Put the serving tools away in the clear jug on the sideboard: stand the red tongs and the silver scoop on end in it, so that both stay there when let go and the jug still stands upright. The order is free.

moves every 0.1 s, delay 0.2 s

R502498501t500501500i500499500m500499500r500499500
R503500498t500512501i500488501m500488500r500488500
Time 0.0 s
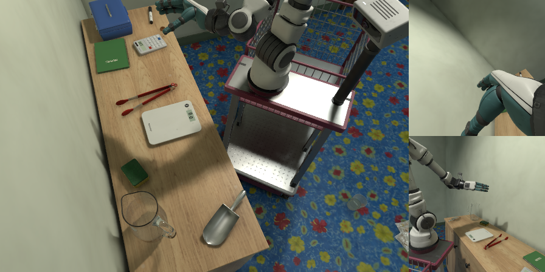C559 R468632428405518475474496596096t515488623i521606624m504606625r487607622e589582468

R505502494501499499500t500512501i500486501
R510507486502497497500t500514501i500487501m500488500r500489500
R515512478503495495500t500513500i500488500m500488500r500488500
R519516470504494494500t500512500i500489500m500488500r500488500
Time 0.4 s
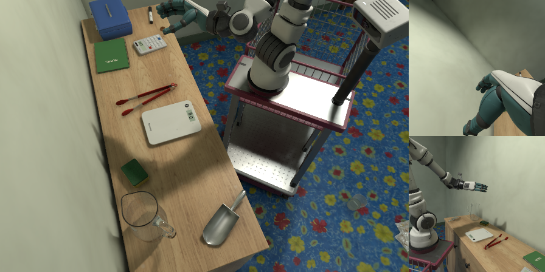C559 R470634425406521474472495596077t515501624i521591626m504594625r488595622e588581468

R522519464504493493500t500512500i500490500m500488500r500488500
R524521462504493492500t500504500i500499500m500499500r500494500
R524522463505493492500t501518498i500491499m500496499r500495500
R524523463505493492500t500502500i500497500m500495500r500496500
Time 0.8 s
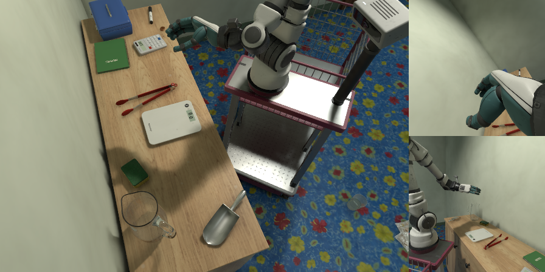C559 R480643410411532467463493592051t515514625i521580626m504581625r488580622e584580466

R523524464505493492500t499500500i500497500m500495500r500497500
R524525464505492492500t499495500m500497500
R524526464504492492500t500498500m500499500
R524526465504493493500
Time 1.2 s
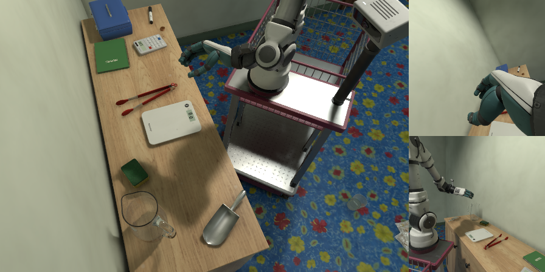C559 R490655393420545461452491587043t515518624i521576626m504577625r488577622e576579458

R524528466504493493500
R523529468504493493500
R523530468504493492500
R523530468504494493500
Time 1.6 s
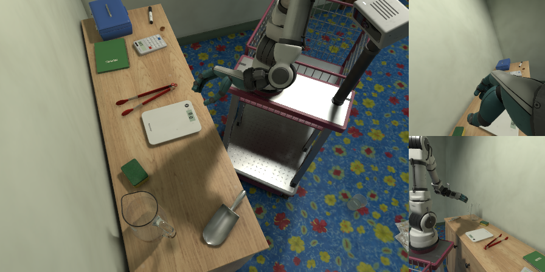C559 R500668378429555456442491581044t515517624i521576626m504576625r488577622e567579446

R523530469504494493500
R523532470504494493500
R523532470504493493500
R524533470504493493500
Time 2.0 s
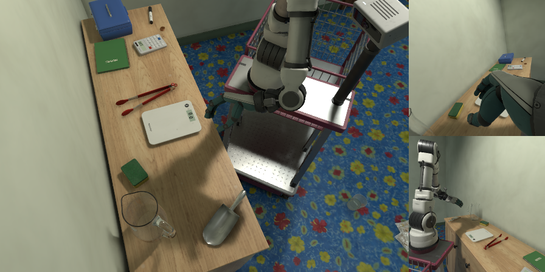C559 R511682364439565454435492575044t515517624i521576626m504576625r488577622e558581430

R523533471504494493500
R523534471504494494500
R523534472504494494500
R523533473503494493500e486522462
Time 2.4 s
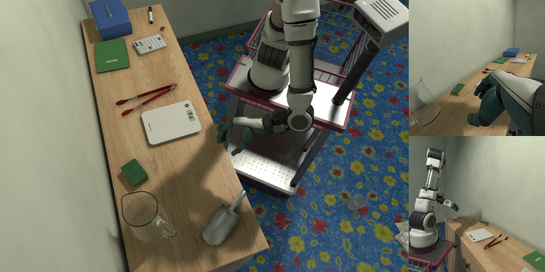C559 R521698351450573453427494568044t515517624i521576626m504576625r488577622e551588411

R523534473503494493500
R521532475503494494500
R520530477503494495500
R515522483503496496500
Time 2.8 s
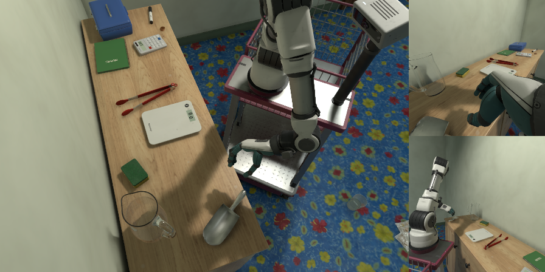C559 R531714339462580454421498562044t515517624i521576626m504576625r488577622e546598395

R509513489502498497500
R505505495500499498500
R503501499
hold
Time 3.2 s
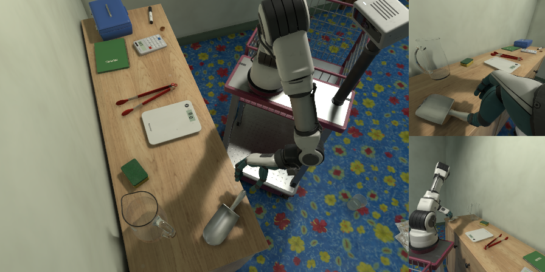C559 R536721334467583455419500559044t515517624i521576626m504576625r488577622e545604388

hold
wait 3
R501497501
hold
hold
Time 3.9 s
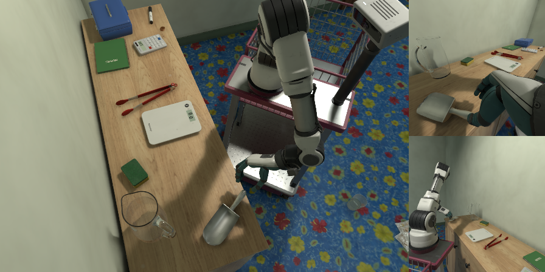C559 R536721334467583455419500559044t515517624i521576626m504576625r488577622e545603389

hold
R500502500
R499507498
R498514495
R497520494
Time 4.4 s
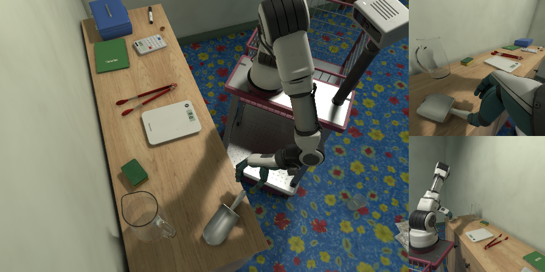C559 R536722334467583455419500559044t515517624i521576626m504576625r488577622e545604387

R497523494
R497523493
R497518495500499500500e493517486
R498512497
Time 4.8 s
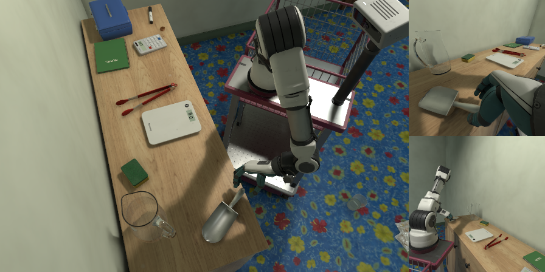C559 R534731331467583455419500559044t515517624i521576626m504576625r488577622e544612380

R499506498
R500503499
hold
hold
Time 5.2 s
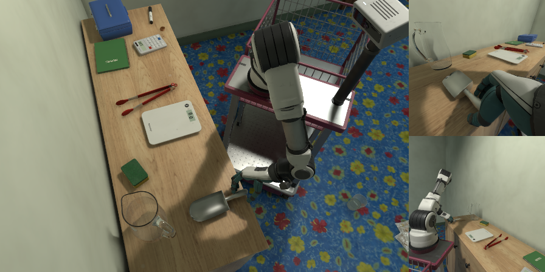C559 R533736329468583454419500558044t515517624i521576626m504576625r488577622e542615377

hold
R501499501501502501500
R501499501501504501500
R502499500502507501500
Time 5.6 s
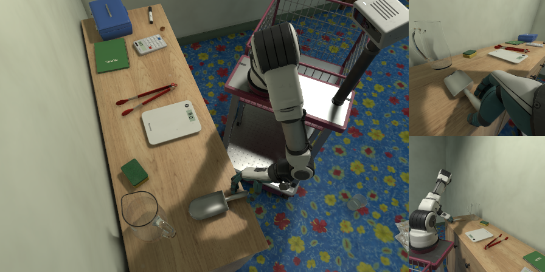C559 R533737329467583455419499559044t515517624i521576626m504576625r488577622e542616377

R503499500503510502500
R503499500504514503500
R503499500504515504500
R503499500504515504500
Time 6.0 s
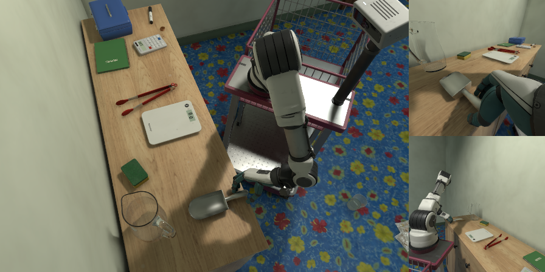C559 R534737329458584464429494570044t515517624i521576626m504576625r488577622e544619373

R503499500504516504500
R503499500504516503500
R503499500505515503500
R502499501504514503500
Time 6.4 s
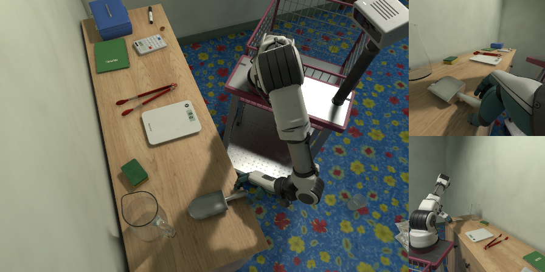C559 R534737330447583481448486584044t515517624i521576626m504576625r488577622e546626368

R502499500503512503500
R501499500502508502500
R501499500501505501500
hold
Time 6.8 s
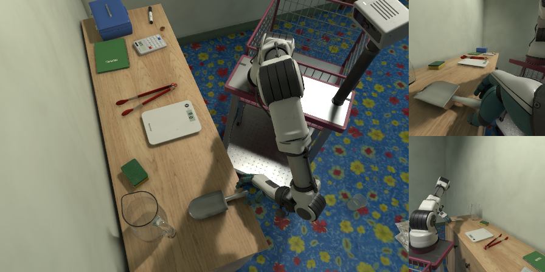C559 R535737330442581495464480591044t515517624i521576626m504576625r488577622e547632364

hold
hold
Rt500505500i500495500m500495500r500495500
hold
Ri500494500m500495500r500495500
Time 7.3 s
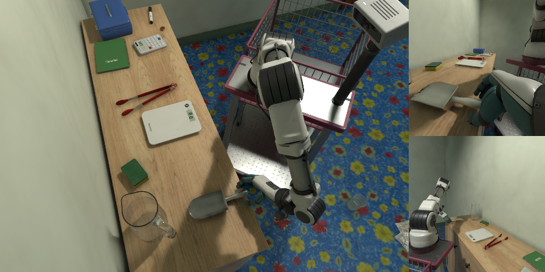C559 R535737330442581496466480592042t515518624i521575626m504575625r488576622e547632363

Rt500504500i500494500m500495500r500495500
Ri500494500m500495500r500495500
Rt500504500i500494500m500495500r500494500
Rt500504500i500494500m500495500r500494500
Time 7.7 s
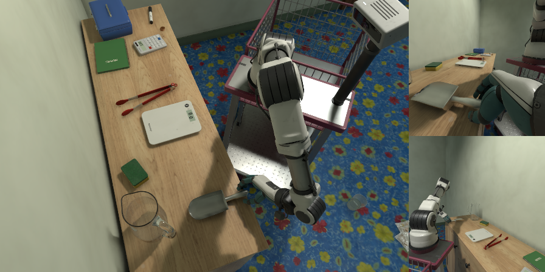C559 R535737330442581496466480592029t515524624i521567626m504568625r488569622e547632363

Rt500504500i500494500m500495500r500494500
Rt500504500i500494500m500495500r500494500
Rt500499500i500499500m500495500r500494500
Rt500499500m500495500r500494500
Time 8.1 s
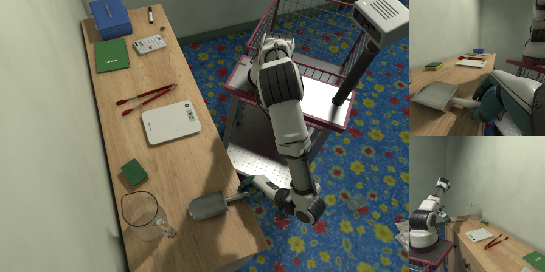C559 R535737330442581496466480592020t515527625i521561626m504562625r488561622e547632363

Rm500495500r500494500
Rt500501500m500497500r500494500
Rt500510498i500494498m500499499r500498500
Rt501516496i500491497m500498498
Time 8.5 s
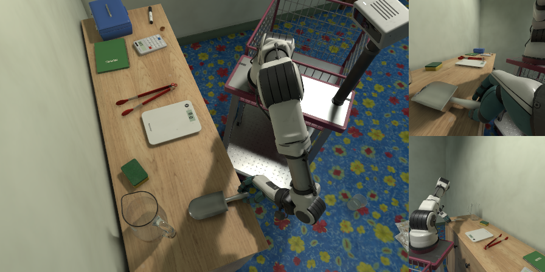C559 R535737330442581496466480592019t515525625i521561626m504558626r488554622e547632363

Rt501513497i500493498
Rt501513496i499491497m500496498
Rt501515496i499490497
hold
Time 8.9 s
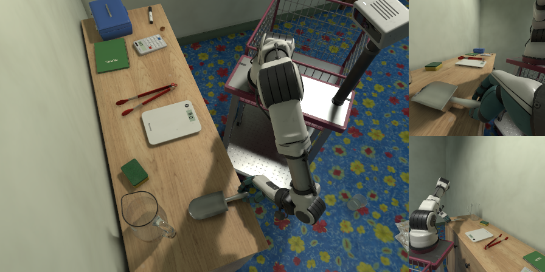C559 R535737330442581496466480592016t515528624i521560626m504559625r488554622e547632363

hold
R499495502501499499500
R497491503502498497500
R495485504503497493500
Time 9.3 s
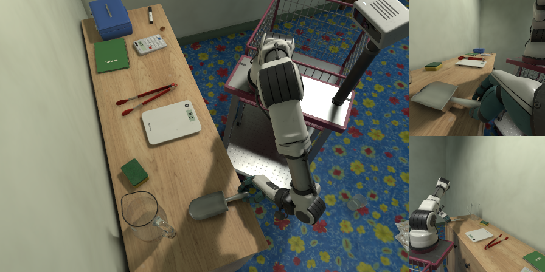C559 R535736330442582497465479591016t515528624i521560626m504559625r488554622e547632364

R492479506505496489500
R489473507506494486500e477477523
R487472508507493485500
R484472507507492486500
